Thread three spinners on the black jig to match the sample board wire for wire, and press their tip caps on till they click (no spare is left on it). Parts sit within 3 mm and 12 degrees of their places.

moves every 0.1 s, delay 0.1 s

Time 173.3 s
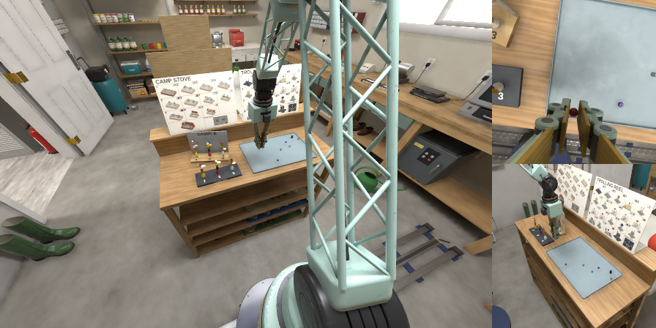C544 R518639436502600501594498533013e529468356

R450490482
R450493483
R453495484
R457498485
R465504488
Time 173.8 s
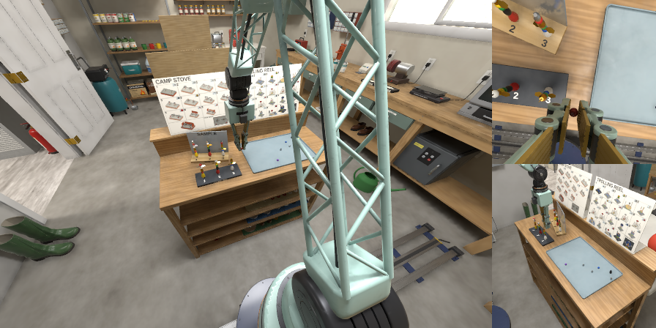C544 R491634426502600501594498533013e515464348

R474510491
R485513496
R494512498
R499507500
hold
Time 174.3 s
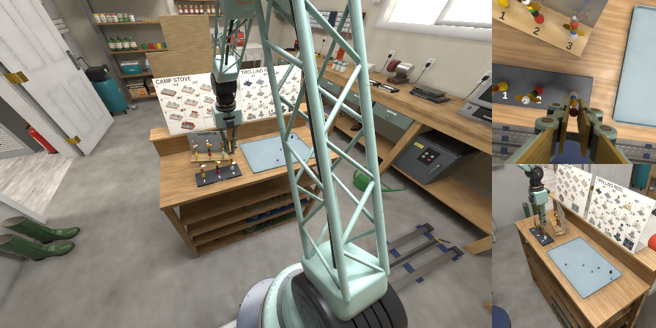C544 R479639422501600500594499533013e508466349

hold
hold
R500502500
R500503500
R500505500
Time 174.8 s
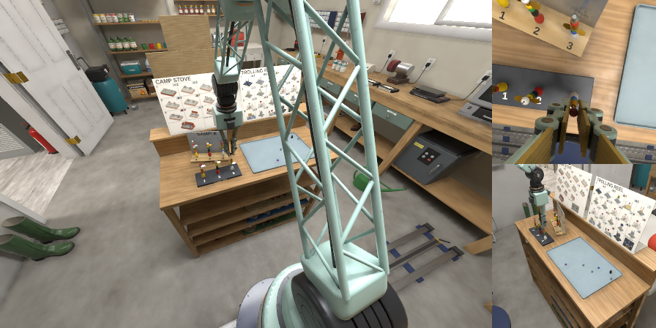C544 R479640422500600500594500533013e508467349

R500505500
R500504500
R500502500
hold
hold
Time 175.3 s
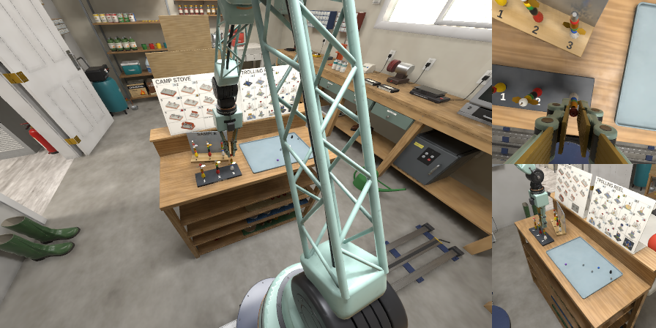C544 R479642422500600500594500533013e508468351

hold
R500508500
R500515499500500500515
R500513500
hold
hold
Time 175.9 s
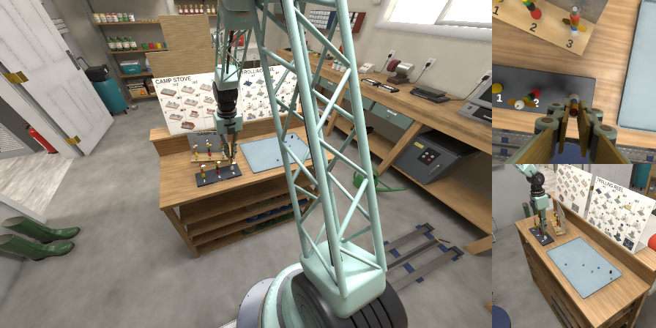C544 R479646422500600500594500533016e507470353

hold
hold
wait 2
R500485500
R502471501
R508469504
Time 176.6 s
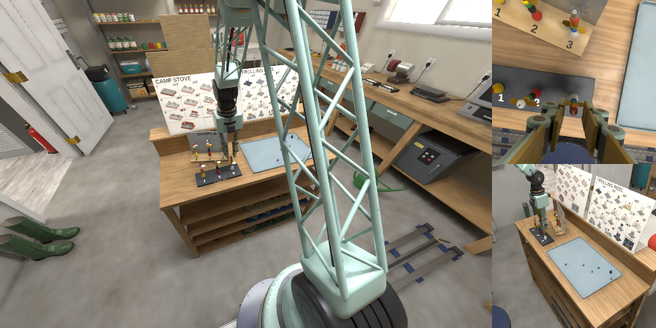C544 R479642422500600500594500533028e507469352

R516479511
R528491518
R539499523
R544508528
R545512528
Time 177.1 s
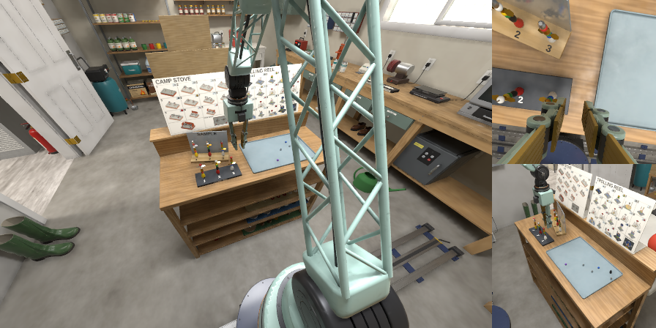C544 R493635431500600500594501533028e516465350

R545514528
R545516527
R545517528
R544516527
R545516527
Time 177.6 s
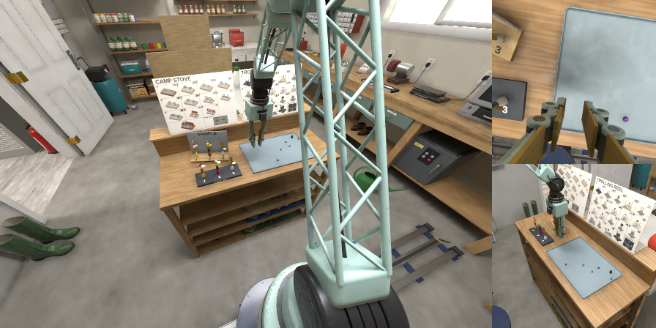C544 R518642446499600499594502533028e529473363

R545517528
R545517528
R544517528
R544517528
R544518527
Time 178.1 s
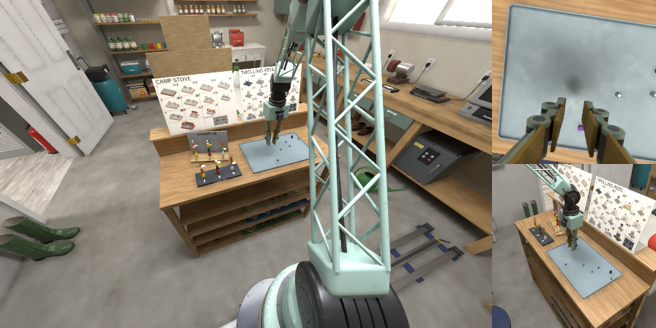C544 R542651461499600498594502533028e542483376

R541520525
R535522522
R525525516
R515525510
R506522504
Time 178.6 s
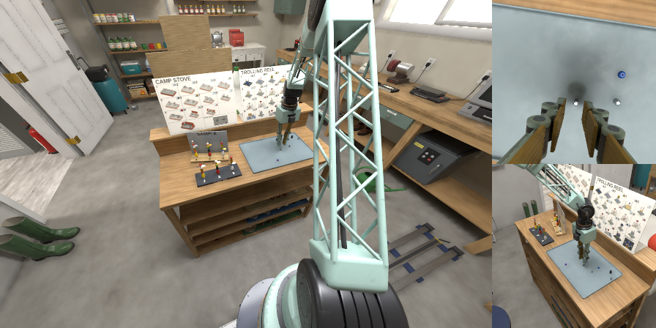C544 R560663472499600498594502533028e554496387

R502516501
R500508500
hold
hold
R497501499
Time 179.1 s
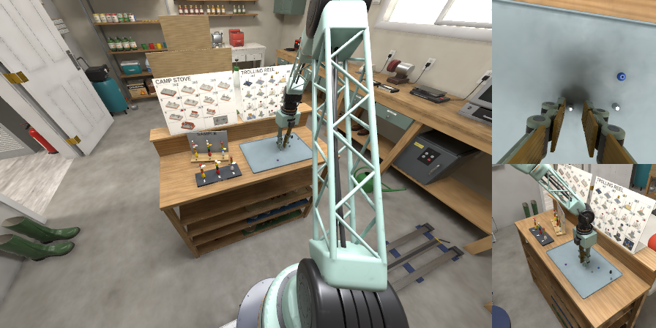C544 R562668472500600500594500533028e555500390

R495503499
R496509500
R498514501
R500511501
hold
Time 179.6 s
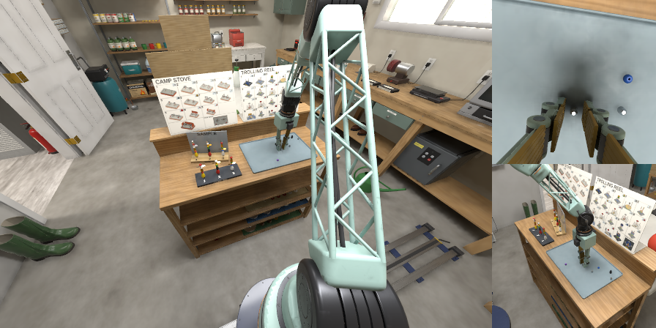C544 R560673472500600500594500533028e554502391

hold
hold
R500500500500500500472
hold
hold
hold
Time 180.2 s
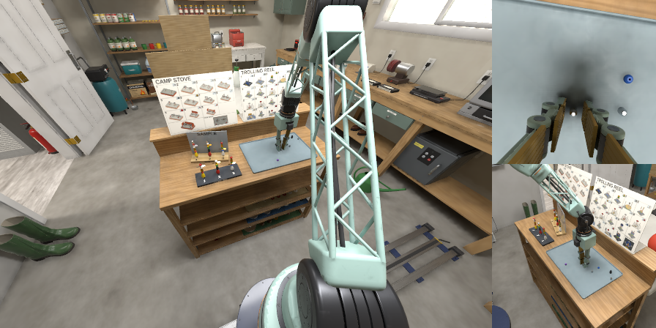C544 R560673472500600500594500533023e554502392

hold
hold
hold
hold
R500486500
R498471499
